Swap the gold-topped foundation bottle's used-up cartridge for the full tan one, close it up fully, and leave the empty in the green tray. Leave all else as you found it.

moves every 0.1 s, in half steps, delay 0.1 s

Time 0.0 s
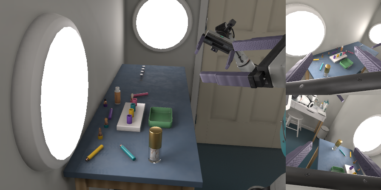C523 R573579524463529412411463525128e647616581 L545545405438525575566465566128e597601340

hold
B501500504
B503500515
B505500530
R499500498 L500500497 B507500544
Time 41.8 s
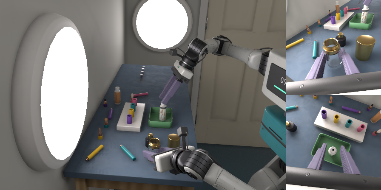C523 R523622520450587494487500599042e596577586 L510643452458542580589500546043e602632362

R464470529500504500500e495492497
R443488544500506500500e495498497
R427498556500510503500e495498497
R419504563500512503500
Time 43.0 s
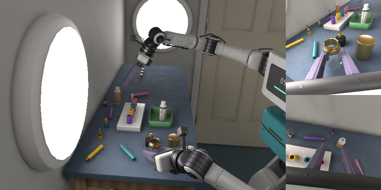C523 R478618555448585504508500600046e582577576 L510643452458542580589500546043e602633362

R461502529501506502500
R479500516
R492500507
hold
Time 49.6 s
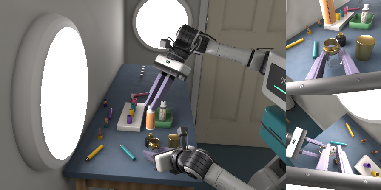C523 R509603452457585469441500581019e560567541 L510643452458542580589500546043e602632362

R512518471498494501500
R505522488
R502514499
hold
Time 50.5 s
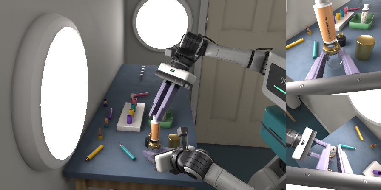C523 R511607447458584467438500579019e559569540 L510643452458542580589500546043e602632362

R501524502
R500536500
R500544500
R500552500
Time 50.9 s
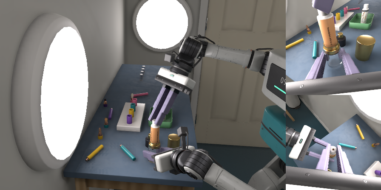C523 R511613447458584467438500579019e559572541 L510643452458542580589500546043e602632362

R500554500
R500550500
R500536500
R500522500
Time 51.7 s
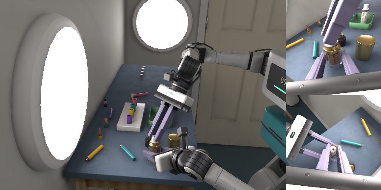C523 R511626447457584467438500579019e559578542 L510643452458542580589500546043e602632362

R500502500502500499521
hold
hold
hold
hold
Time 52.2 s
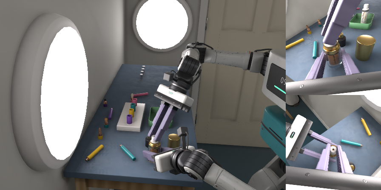C523 R511626447458584467438500579031e559578542 L510643452458542580589500546043e602632362

hold
R500496500
R500486500
R500474500500498500500
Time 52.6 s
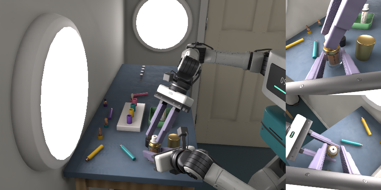C523 R511626447458585467438500579040e559577542 L510643452458542580589500546043e602632362

R500462506503494497500
R499456514507486496522
R499470530516470491500
R496488546527454485500
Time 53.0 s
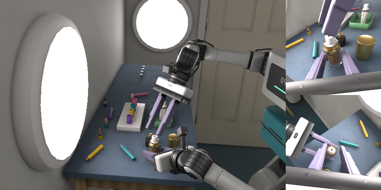C523 R511618449462587467432498573040e559573542 L511643452458542580589500546043e602632362

R495500558531442481500
R497506564534436478500
R497518564537434481500
R496532556535436485500
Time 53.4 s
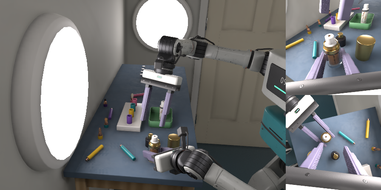C523 R510618462488597479407497537062e558570536 L510643452458542580589500546043e602632362

R497552540530442489500
R499562523524452495500
R501554510517468498500
R500534506508482501500
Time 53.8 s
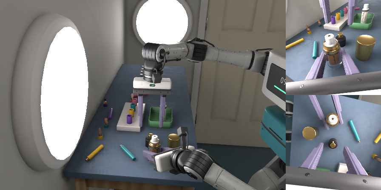C523 R510630470500600497400500497062e556573529 L510643452458542580589500546043e602632362

R500516503504492502500
R500506500
hold
R500500500500500500500
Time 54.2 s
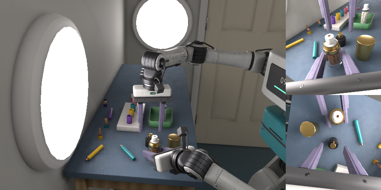C523 R510633470500600500400500492062e556574529 L510643452458542580589500546043e602632362

R500498500
R500500500500500500494
R499508498
R500518500
R502532499
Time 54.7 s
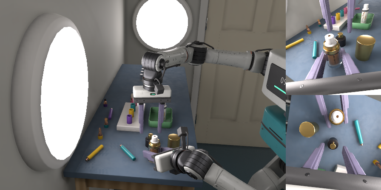C523 R510635470500600500400500492056e556574529 L510643452458542580589500546043e602632362

R502542499
R500546500
R500542500
R500532500
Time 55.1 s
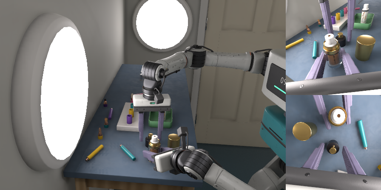C523 R510644470500600500400500492056e556579529 L510643452458542580589500546043e602632362

R500520500
hold
hold
R500500500
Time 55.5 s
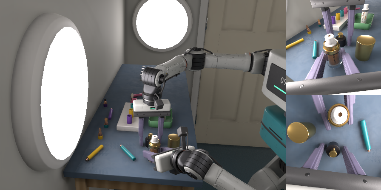C523 R510647470500600500400500492056e556580529 L510643452458542580589500546043e602632362

R500500500500500500495
hold
R500500500500500500495
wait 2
R500500500500500500495
hold
R500500500500500500495
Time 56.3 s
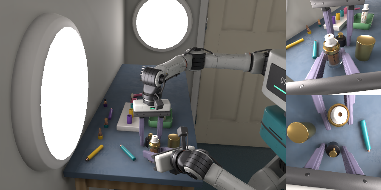C523 R510647470500600500400500492051e556580529 L510643452458542580589500546043e602632362

R500500500500500500495
R500500500500500500495
hold
hold
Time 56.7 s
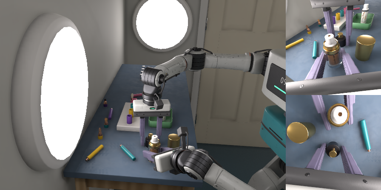C523 R510647470500600500400500492041e556580529 L510643452458542580589500546043e602632362

R500498500500500500495
hold
R500500500500500500495
hold
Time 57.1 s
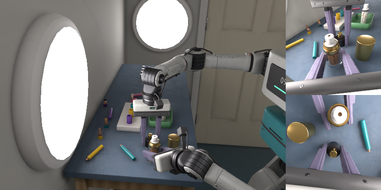C523 R510647470500600500400500492038e556580529 L510643452458542580589500546043e602632362

R500500500500500500495
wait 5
R500488500500490500500
R500472500500480500500
R500448500500462500500
R500428500500446500500
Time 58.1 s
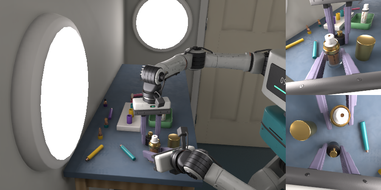C523 R510643470500600500402500481038e556578529 L510643452458542580589500546043e602632362

R502410499500430500500
R502404493502420499500
R504420475502412499500
R506444455500406500500
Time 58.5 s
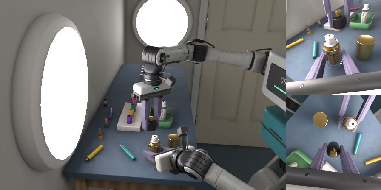C523 R510623469500600500426500433038e556568525 L510643452458542580589500546043e602632362

R507470435500404500500
R508488424500406500500
R508500427500416500500
R507506441498428501500
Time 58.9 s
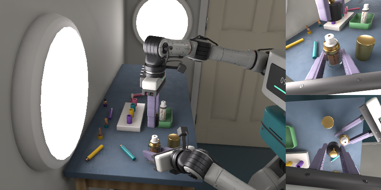C523 R512618454501600500487500401038e557566510 L510643452458542580589500546043e602632362

R504514465498450501500
R501520486500470500500
R500516497500486500500
hold
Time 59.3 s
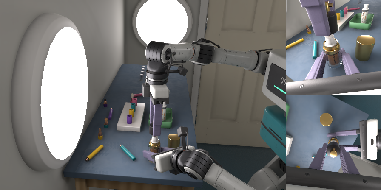C523 R513621448501600500520500402038e557568506 L510643452458542580589500546043e602632362

hold
R500498500500500500500
hold
R500502500
R500512500
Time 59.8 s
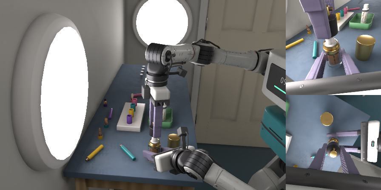C523 R513621448500600500521500402038e557568507 L510643452458542580589500546043e602632362

R501522502
R501528502
R500530500
R500526500
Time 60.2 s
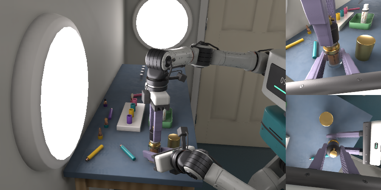C523 R513627448500600500521500402038e557571508 L510643452458542580589500546043e602632362

R500520500500504500500
R500508500500526500500
R500504500500552500500
R500504500500578500500
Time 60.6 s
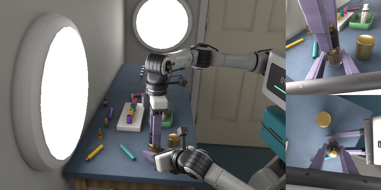C523 R513629448500600500502500400038e556572508 L511643452458542580589500546043e602632362

R500504500500596500500
R500504500500604500500
R500504500500604500500
R500504500500604500500
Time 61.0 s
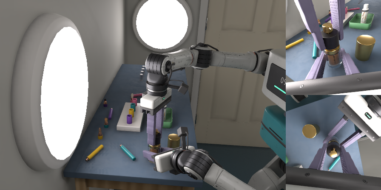C523 R513629448500600500434500425038e556571508 L511643452458542580589500546043e602632362

R500504500500606500500
R500504500500606500500
R500504500500606500500
R500502500500606500500
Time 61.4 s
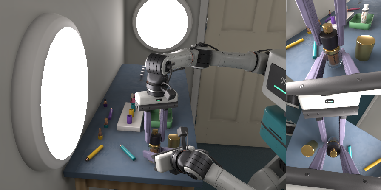C523 R513629448500600500400500493038e556571508 L511643452458542580589500546043e602632362

R500502500500604500500
R500500500500604500500
R500500500500606500500
R500500500500606500500
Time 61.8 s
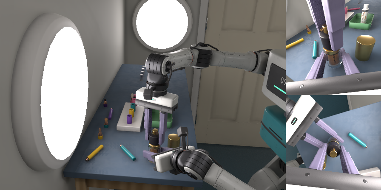C523 R513629448500600500425500566038e556571509 L511643452458542580589500546043e602632362

R500500500500604500500
R500500500500604500500
R500500500500604500500
R500500500500604500500
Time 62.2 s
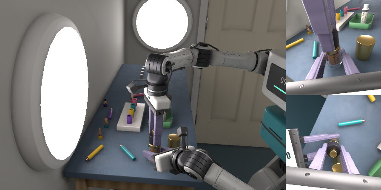C523 R513629448500600500493500600038e556571509 L510643452458542580589500546043e602632362

R500500500500604500500
R500500500500604500500
R500500500500600500500
R500500500500586500500
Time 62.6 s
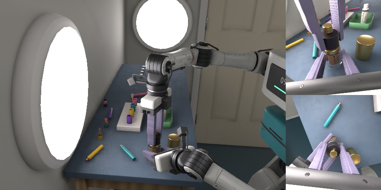C523 R513629448500600500564500577038e556570509 L510643452458542580589500546043e602632362

R500500500500568500511
R500500500500538500500
R500500500500514500500
hold
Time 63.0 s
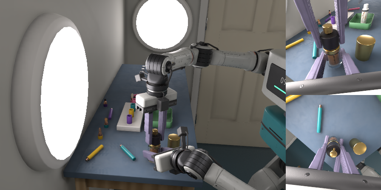C523 R513629448500600500585500552049e556570509 L510643452458542580589500546043e602632362

R500500500500494500500
R500500500500472500500
R500500500500448500500
R502500499500422500500
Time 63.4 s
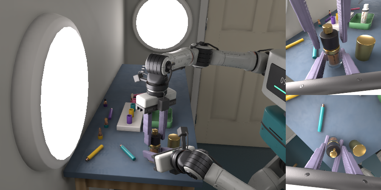C523 R513629448500600500573500568049e556570509 L510643452458542580589500546043e602632362

R502500499500404500500
R500500500500396500500
R500500500500396500500
R500500500500396500500
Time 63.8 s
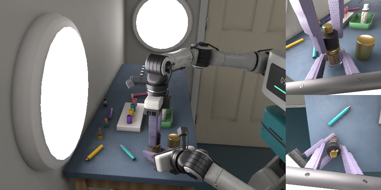C523 R513629448500600500507500600049e556571508 L510643452458542580589500546043e602632362

R500500500500396500500
R500500500500396500500
R500500500500396500500
R500500500500396500500
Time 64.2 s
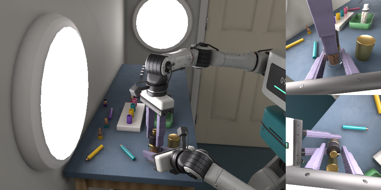C523 R513629448500600500435500576049e556571508 L510643452458542580589500546043e602632362

R500500500500396500500
R500498500500396500500
R500498500500394500500
R500500500500394500500
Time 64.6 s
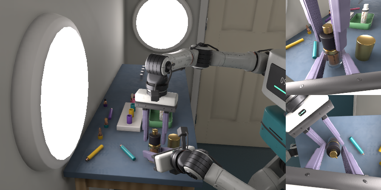C523 R513629448500600500400500507049e556571508 L510643452458542580589500546043e602632362

R500500500500396500500
R500500500500396500500
R500500500500396500500
R500500500500396500500
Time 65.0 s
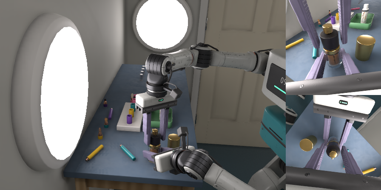C523 R513629448500600500424500435049e556571508 L510643452458542580589500546043e602632362

R500500500500398500500
R500500500500412500500
R500500500500434500500
R501500502500462500500
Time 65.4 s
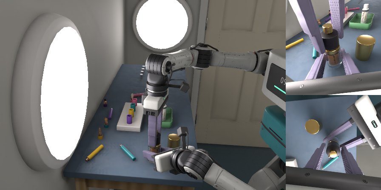C523 R513629448500600500479500402049e556572508 L510643452458542580589500546043e602632362

hold
R500500500
R500500500500502500495
hold
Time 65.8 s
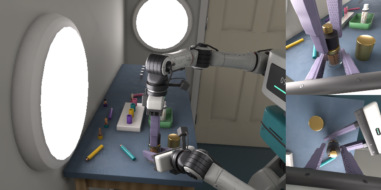C523 R513629448500600500484500401049e556572509 L510643452458542580589500546043e602632362

R500500500500500500495
hold
R502500499500500500495
hold
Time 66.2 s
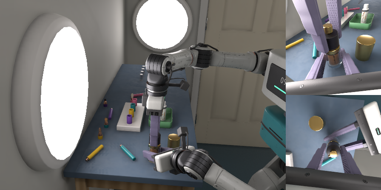C523 R513629448500600500484500401044e556572509 L510643452458542580589500546043e602632362

hold
R498500501500500500495
hold
R500500500500500500495
R500500500500500500504
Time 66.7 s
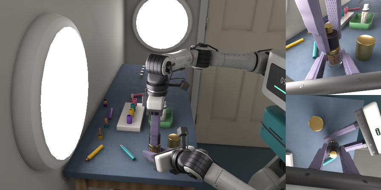C523 R513629448500600500484500401038e556572509 L510643452458542580589500546043e602632362

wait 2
R500500500500526500500
R500500500500554500500
R500500500500580500500
R500500500500596500500
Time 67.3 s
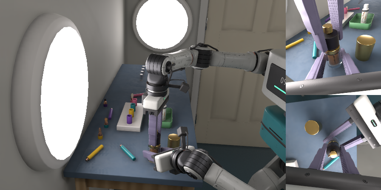C523 R513629448500600500450500413038e556572508 L510643452458542580589500546043e602632362

R500500500500602500500
R500500500500604500500
R500500500500604500500
R500500500500604500500
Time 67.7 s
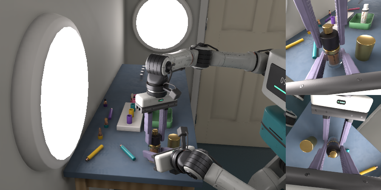C523 R513629448500600500404500473038e556571508 L511643452458542580589500546043e602632362

R500500500500604500500
R500500500500604500500
R500500500500604500500
R500500500500604500500
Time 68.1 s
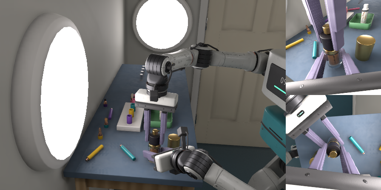C523 R513629448500600500412500548038e556571508 L511643452458542580589500546043e602632362

R500500500500604500500
R501500502500604500500
R501500502500604500500
R500500500500604500500
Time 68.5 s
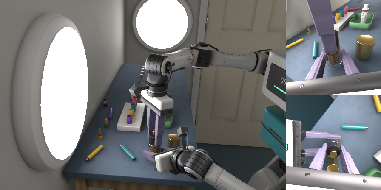C523 R513629448500600500472500596038e556571509 L511643452458542580589500546043e602632362

R500500500500604500500
R502500499500604500500
R502500499500604500500
R502500499500604500500
